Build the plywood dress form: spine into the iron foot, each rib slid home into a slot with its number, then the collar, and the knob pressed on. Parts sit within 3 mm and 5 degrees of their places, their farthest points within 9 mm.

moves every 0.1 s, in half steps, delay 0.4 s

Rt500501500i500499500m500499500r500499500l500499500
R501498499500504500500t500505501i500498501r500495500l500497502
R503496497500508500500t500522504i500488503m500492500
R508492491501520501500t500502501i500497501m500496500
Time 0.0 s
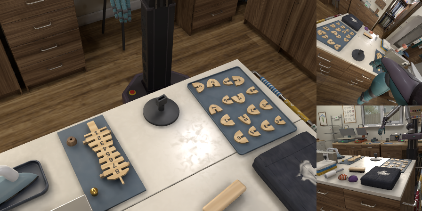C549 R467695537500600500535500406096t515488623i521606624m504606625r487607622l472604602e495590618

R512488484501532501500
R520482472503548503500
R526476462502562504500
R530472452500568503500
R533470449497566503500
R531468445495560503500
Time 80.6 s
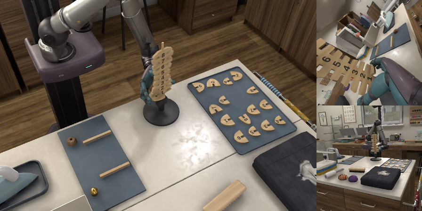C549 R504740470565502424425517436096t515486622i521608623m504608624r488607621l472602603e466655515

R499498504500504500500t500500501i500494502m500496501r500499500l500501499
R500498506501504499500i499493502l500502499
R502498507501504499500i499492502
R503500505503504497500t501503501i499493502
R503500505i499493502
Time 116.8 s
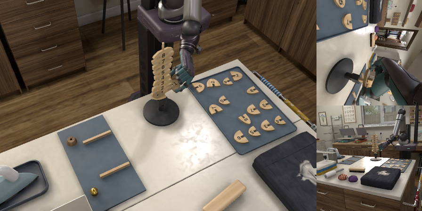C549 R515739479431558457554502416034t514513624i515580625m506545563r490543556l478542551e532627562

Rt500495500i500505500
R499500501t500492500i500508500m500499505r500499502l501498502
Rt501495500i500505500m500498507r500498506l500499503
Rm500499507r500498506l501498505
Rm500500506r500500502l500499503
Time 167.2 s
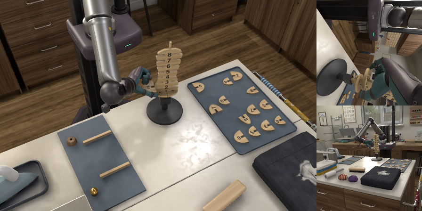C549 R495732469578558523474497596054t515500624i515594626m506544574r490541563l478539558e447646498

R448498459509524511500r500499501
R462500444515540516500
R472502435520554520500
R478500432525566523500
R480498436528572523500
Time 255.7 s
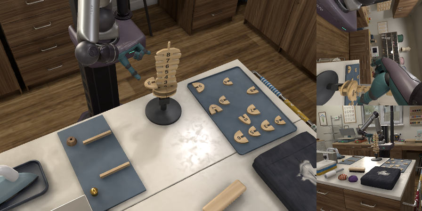C549 R488712480570570490535478591072t515488623i515606624m507544574r490540566l479540559e445624526

R627514536543568485500
R633520523543568482500
R634526507541566478500
R634530494538564478500
R633532477535564475500
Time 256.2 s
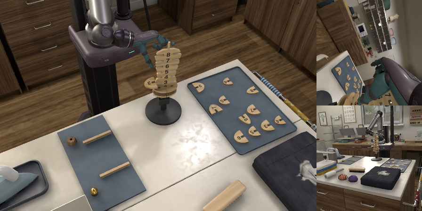C549 R506711491562575479570457557072t515488623i515606624m507544574r490540566l479540559e442622545

R634532464531564474500
R633532447528566474500
R631532432524568473500
R620530423520566475500
R603524421517560478500
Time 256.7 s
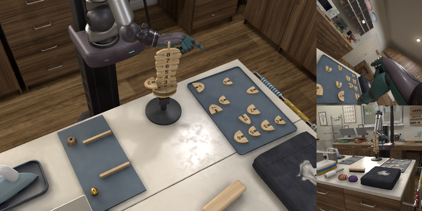C549 R532715492562573472577438510072t515488623i515606624m507544574r490540566l479540559e445622539

R578518431512550484500
R554510446508536488500
R531504466502524491500
R515500481
hold
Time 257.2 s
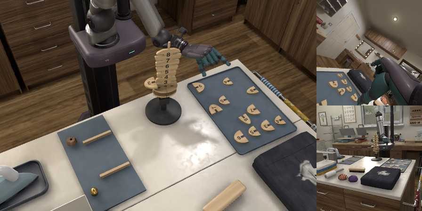C549 R556720479560568459561427468072t515488623i515606624m507544574r490540566l479540559e465629522

hold
hold
hold
hold
hold
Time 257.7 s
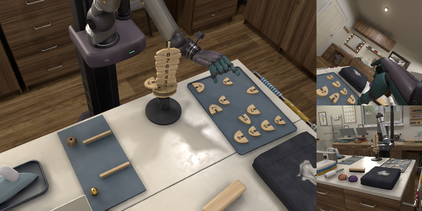C549 R563721471556567451551426456072t515488623i515606624m507544574r490540566l479540559e473633519

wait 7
R489498509503504500500
R483496519507510498500
R467496540515520495500
R451496558522532490500
R431498577529544486500
R416498588533556478500
R403502593535562473500
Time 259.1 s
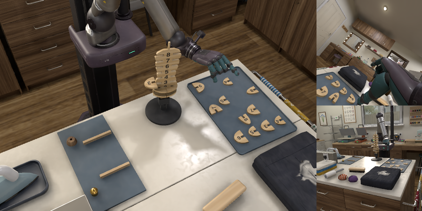C549 R562721472555567451549426454072t515488623i515606624m507544574r490540566l479540559e473632520

R394504591535566467500
R391508582532568461500
R392510572526568456500
R394512558520566451500
R396514547514564448500
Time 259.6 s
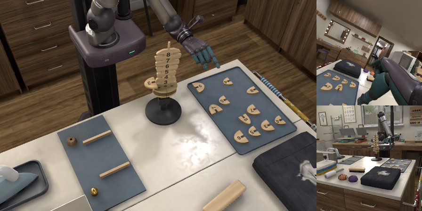C549 R549721487549570448521433429072t515488623i515606624m507544574r490540566l479540559e470629528

R400516531507562444500
R402520517501560442500
R406522499494558438500
R413522483488556436500
R418524469481552434500
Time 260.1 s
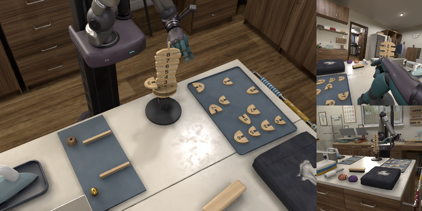C549 R529723499546565439469447421072t515488623i515606624m507544574r490540566l479540559e473629534

R424524456475550435500
R430524446468546437500
R437522438467544438500e570554488
R448518435467538444500e559548491
R460514437470532452500
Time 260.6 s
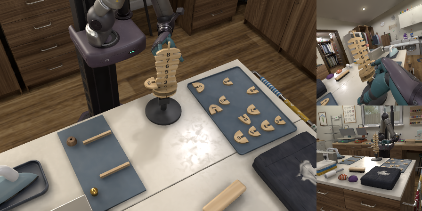C549 R513726497542543420425466443072t515488623i515606624m507544574r490540566l479540559e485635533

R473510446477524466500
R483506456485516478500
R491504471492508488500
R495500485495504493500
hold
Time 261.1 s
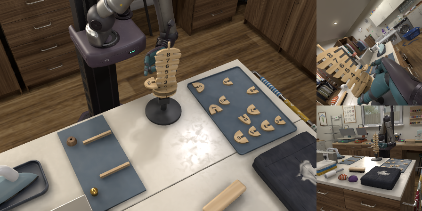C549 R502729485529511405405489470072t515488623i515606624m507544574r490540566l479540559e497644530

hold
hold
hold
hold
hold
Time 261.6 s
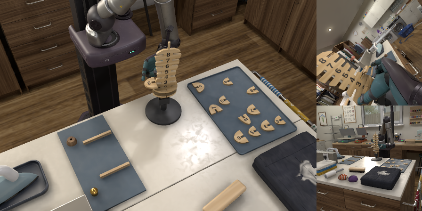C549 R501729480524503403403495476072t515488623i515606624m507544574r490540566l479540559e500647528

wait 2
Rt500496499i501506498m499502508r500500502l500499501
Rt498487494i503514492m498515526r499504520l501498509
Rt500481488i505518489m497553539r496533545l498510534
Rt503482487i505517488m498575526r496572540l493549543
Rt503489490i503512489m500568504r498582515l489583515
Rr501553495l493569491
Rl497536478
Rt498499499m500504498r501508495l500510489
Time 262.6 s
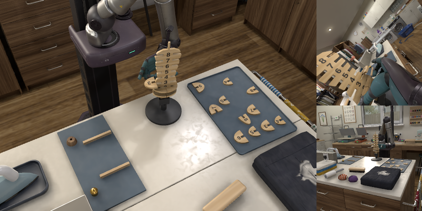C549 R501729480524503403403495476096t514475617i518618618m504562605r489546592l480538574e500647528

R499500499t498504504i500493505m500495504r500497503l502499501
R500500492r500496504
R502500483t500504504i500494505m500495505
R507500471t500505503i500497503m500496503r500498502
R509500463500498500500
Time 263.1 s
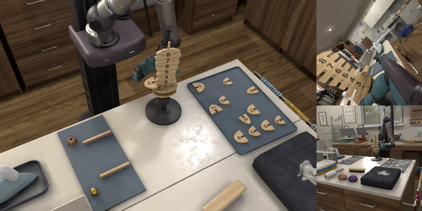C549 R501729480524503403403495476096t516464607i521630608m504630609r487628606l470622588e500647528

R512500457i500497501
R510500456t500498499i500499500
R508500461t500501500i500498501
R505500470t500507504i500494503m500497501r500495503l500497503
R499500483501500496500t500502502i500497503m500496504
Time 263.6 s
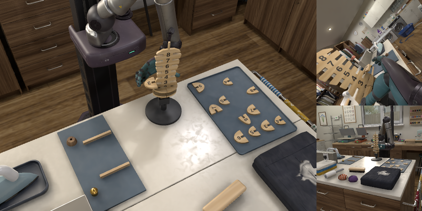C549 R502729476525503403403495475096t515471613i521622614m504622615r487623612l471618591e500647526

R495500493501500493500t500500501
R494500500t500499500i501503498r500499501
Rt500502501
R497500503t500505502i500495502m500497500
Rt500498499i500500501m500499500
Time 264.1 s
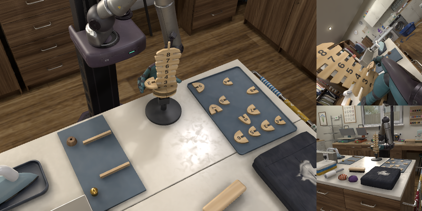C549 R504730469525503403403495475096t515475615i521617617m504619617r487619614l471616594e499647523

Rt500502501i500498502m500497502r500497502l501497503
Rt500499500i500497503
Rt500507503i500497501m500499500
Rt501517506i500492503m500496500r500496502l500496503
Rt501528508i500486504m500493501
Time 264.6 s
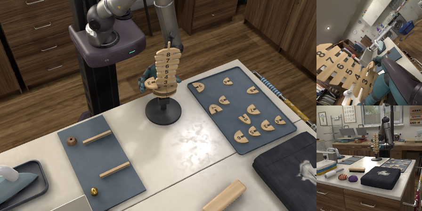C549 R503730469525503403403498475096t515475616i521618617m504616619r487618615l471615594e499647523

Rt501530507i499484505m500493502
Rt500526506m500496501r500499501
Rt498523505i500484506m500498501r500498501l500499501
Rt497518504r500498501
R494498497500500503500t498493497i501501500m500507499r500501500l500501499
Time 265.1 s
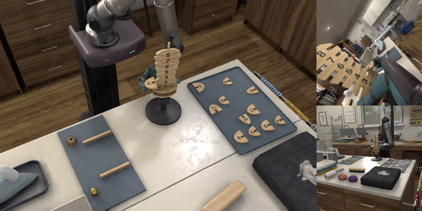C549 R504730470525503403403498475096t516482619i521615618m504609621r488612618l472609599e499647523

Rt498491497i501503500r500504498l500504497
R496496496500500506500t499492496i502503499l500504497
Rt499496498i501501500
Rt500501500
Rt501502501
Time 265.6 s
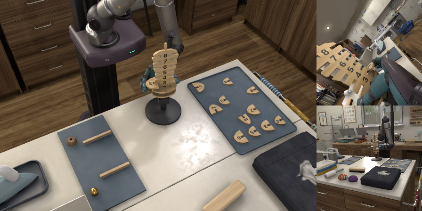C549 R504730470525503403403499475096t516485621i520611620m504608622r488611619l472608600e498647524

Rt501502501
Rt500500499i499497501r500499501l500498501
Rt500506502i499494502m500498501
R499500501t500512504i500490504m500496501r500494504l500496503
R500500503t500521506i500487505m500494502r500493503l499497502
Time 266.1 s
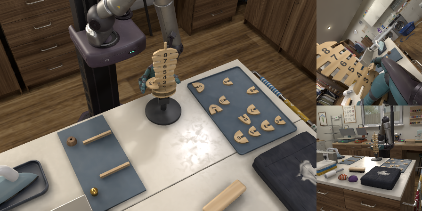C549 R503729469525504403403496475096t515480618i522614620m504614621r488614617l472612597e498647523

R502498504t500520505i500487504m500495501
R502498504t499526505i499482505m500495501r500498501
Rt499522504i499484505
Rt500519503i499484505m500497501r500498500l500499501
Rt500493498i500502500m500505500r500501499l501500500
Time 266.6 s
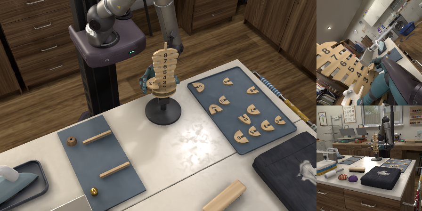C549 R504730469525504403403496475096t516484620i521611621m504610622r488609621l472606601e498647523

Ri500503499r500505498l500504498
R494498500499500501500t499493498i500503498r500505498
Rt499498500i500501499
Rl500501499
Rt500502500
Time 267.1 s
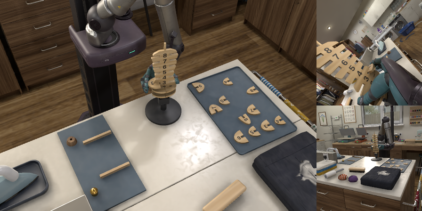C549 R504729470525504403403496475096t516486621i521609622m504608623r488607621l472605602e498647524

Rt500502500
R499500501
R505500507500502500500
R509500511t500501501r500498501l500498501
Rt500509503i500495502m500498501
Rt500502501i500498501m500501500l500499501
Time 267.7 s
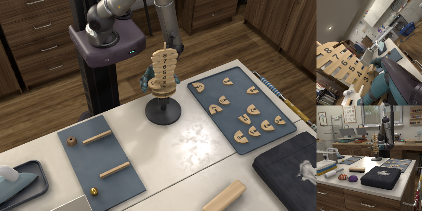C549 R504729470525503403403496475096t515484620i521611621m504610623r488611619l472608599e499647524

Rt500511502i500493502m500497500r500496502l500497502
Rt500521503i500488503m500494501
Rt501524503i499486504m500493501
Ri499485504m500495501l500499501
Rt500492498i500498501m500504500r500503499l500503499
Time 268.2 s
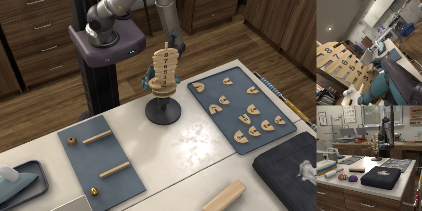C549 R505729471524503403403495476096t515489622i521610622m504610623r488609620l472607600e499648524

Rt499489498i500498502
R499498501499502501500t499489497
R503498503t500497499i500498501m500499501r500498500l500498501
Rt500505502i500495502m500499500r500494501l500496502
Rt500510503i500494502
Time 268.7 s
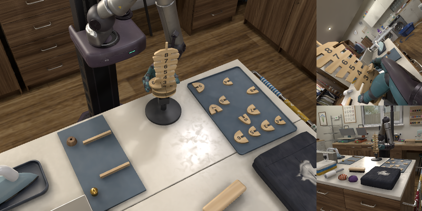C549 R505730471524503403403496476096t515490623i521610622m504606624r488607621l471606601e499648524

hold
hold
hold
R497500497
R493500496501498499500t500501501i500495502m500497501r500502500l499504498
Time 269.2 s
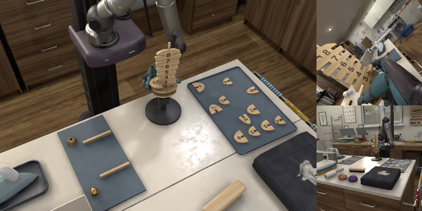C549 R505729471523503403403495477096t515488623i521608623m504607624r488604622l472599605e500648524

R491498495i500494502
R493498496t500503501i500494502
R497498497501500501500l500502499
R500500500t500506501i500495501
Rt500503501i500499500m500499500r500495500l500498501
Rt500509503i500497501m500497501
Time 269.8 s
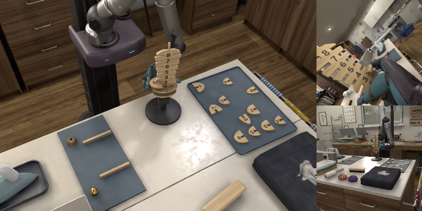C549 R505729471523503403403495476096t515486622i521606624m504604625r488605622l472601604e499648524

Rt500518505i500492503m500495501
R497498500t500528505i499486504m500493501
Rt500533504i499480505m500492500
Rt499532503i499479505
Rt499531503i500478505m500494499r500496500l500497502
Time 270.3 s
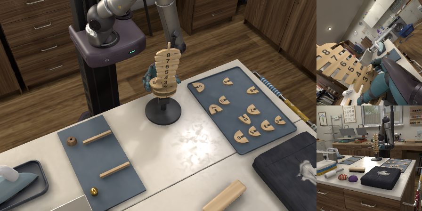C549 R505730471523504403403495476096t516488623i521606624m504602626r488600622l472600605e499647524

Rt498500499i501494501m500507499r500501500l500501500
Rm499509499
Rt498501500i501493501
R497500500500502500500t498504501m500502500
R496500502t498508502i501493501m500498500r500499500l500499500
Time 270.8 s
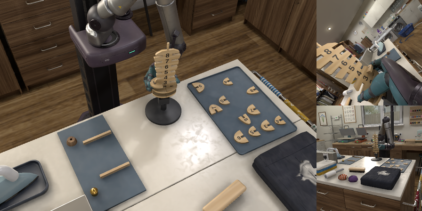C549 R506729472524504403403495476092t516492624i520605624m504593626r488598622l472599605e499647524

Rt498509502i500493501
Rt498510502i500492501m500498500
R499498501499502501500t498511503i500492502
R500498503t498509502r500496500l500503499
Rt499512503m500498501r500493500l501495503
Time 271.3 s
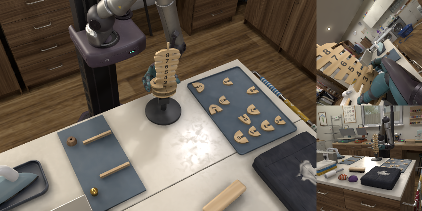C549 R505729471523504403403495477096t516488623i521602624m504601625r488601622l472600605e499647524

Rt500519503i500488502m500496500
Rt500527503i499482502m500494500
Rt500532503i499479503m500493500l500498501
Rt499525503i500482503m500497501
R497500500t499515502i500487502m500502500r500498500
R499500501t498511502i500489502m500503500
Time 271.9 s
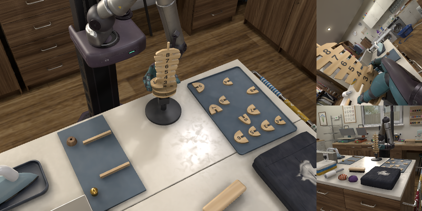C549 R505729472522504403403495478095t516490624i521602624m504598625r488594622l472596607e499648524

R500500503499502501500t498513503i500485503m500502500
Rt499526503i500480503m500497500r500497500
Rt499540501i500473503m500493500r500496500
R500498500
Ri500472502r500494500
Ri499478501m500492500r501492501
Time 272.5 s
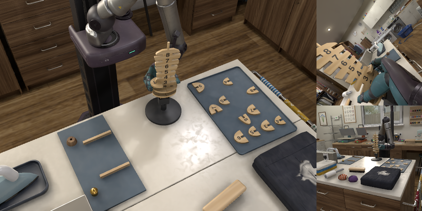C549 R506729472522504403403495478093t516491624i521603624m504596626r488593622l472594607e500648524

Ri499482501
hold
Rt498535500i500485501
hold
hold
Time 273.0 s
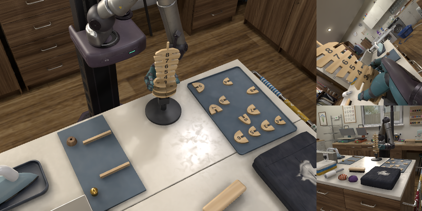C549 R506729472522504402403494478084t517496625i522594626m504595626r487595621l472594607e500648524

Rt498517502i500492501m500495500r501496500
R496498502t500499500i499500500m500499500r500499500
R495498506t500498500i500502500m500502500r500502500l500502499
R495498514t500497500i500504500m500505500r500505500l500504498
R492498530t500494498i500507500m500511500r500512500l500508496
R487498545t499494498i500507499r500510500
R485498556t498498499i500506498l499507497
R482496559i500504499l499506497
R483494549501500499500
R486494536
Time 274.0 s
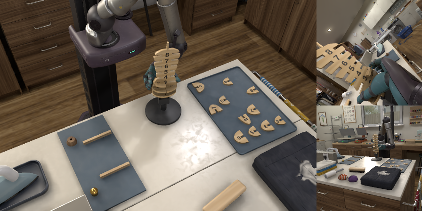C549 R505729474521504402403494479096t517489623i521601626m504603626r487604622l473598606e500648525

R488496522503500500500
hold
hold
hold
hold
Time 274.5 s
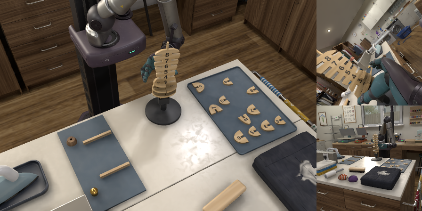C549 R503729484522504402403495478096t515488623i521606624m504606626r487607622l472605602e500647529

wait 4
B500503500
B500508500
B500517500
B500526501
B500535501
B500542502
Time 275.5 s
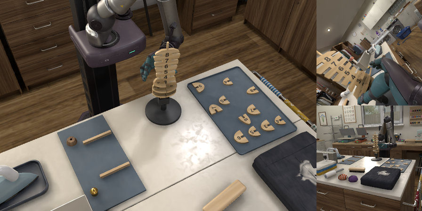C549 R503729485521505402403495478096t515488623i521606624m504606626r487607622l472605602e500647530

B500549501
B500556502
B499561502
B499565502
B500567502
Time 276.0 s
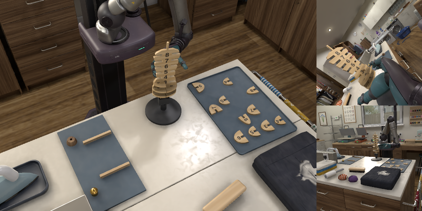C549 R515729492522505403403494478096t515488623i521606624m504606626r487607622l472605602e513647537

B500569502
B500570502
B499570502
B500569502
B500566502
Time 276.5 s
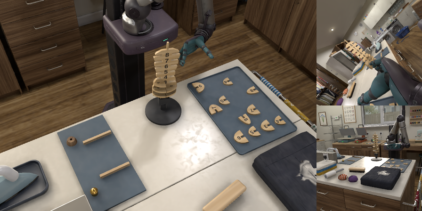C549 R544729508522505403403494477096t515488623i521606624m504606626r487607622l472605602e541647553

B500562502
B499556502
B500551501
B500544501
B500536501
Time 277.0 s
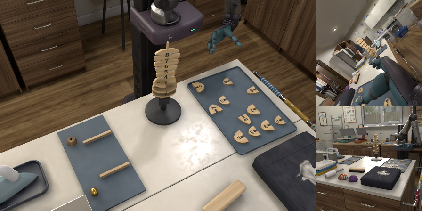C549 R576729527523505403403494477096t515488623i521606624m504606626r487607622l472605602e572646572

B500528501
B500519500
B500511500
hold
hold
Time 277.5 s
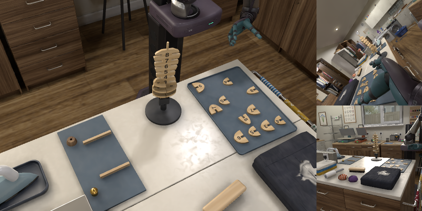C549 R598729540524505403403494476096t515488623i521606624m504606626r487607622l472605602e594646585

hold
hold
hold
hold
hold
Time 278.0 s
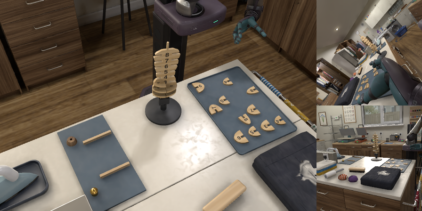C549 R602729543524505403403495476096t515488623i521606624m504606626r487607622l472605602e599646588

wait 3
R497500495502500504500
R499500486505498510500
R501502472512498519500
R503504457519496530500
R504508439528494544500
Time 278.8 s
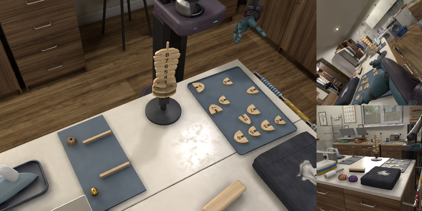C549 R602729543524505403403494476096t515488623i521606624m504606626r487607622l472605602e599647588

R506510425533492556500
R508512413537490563500
R511514407539490567500
R512514406539488567500
R513516404539488570500
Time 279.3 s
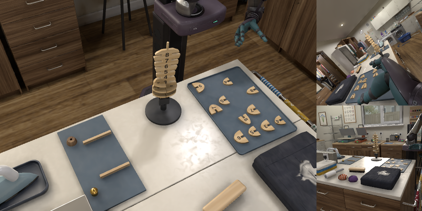C549 R603730536524519405406481473096t515488623i521606624m504606626r487607622l472605602e596645585

R512516403539486570500
R512518403539486570500
R512518403539484570500
R513520404539482570500
R513520404539482570500
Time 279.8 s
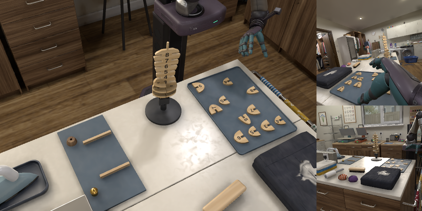C549 R606735518514552415424451458096t515488623i521606624m504606626r487607622l472605602e589642578

R513522404539480570500
R512524403539480570500
R513526402539478567500
R512528403539478567500
R513530404539476567500
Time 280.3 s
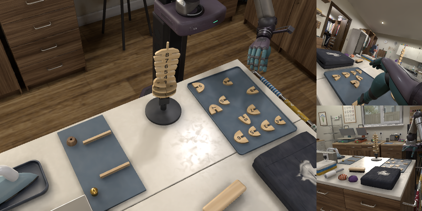C549 R608739500492574433456437436096t515488623i521606624m504606626r487607622l472605602e585641572

R513532404539474567500
R512534403539474567500
R512538403540472566500
R510540405539470564500
R512544406539470564500
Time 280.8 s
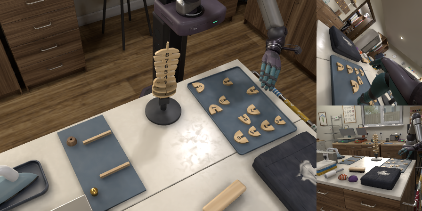C549 R610745482465580450494445417096t515488623i521606624m504606626r487607622l472605602e585646563

R511548410537468560500
R508552419534472555500
R505552429529474545500
R503546449522482533500
R500538467514488520500
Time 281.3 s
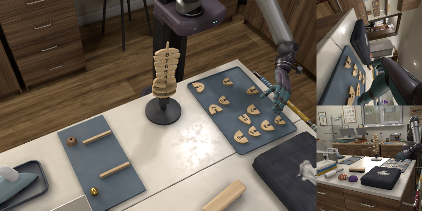C549 R611753464440570462528474408096t515488623i521606624m504606626r487607622l472605602e587656553

R501524484
hold
hold
R497500500
hold
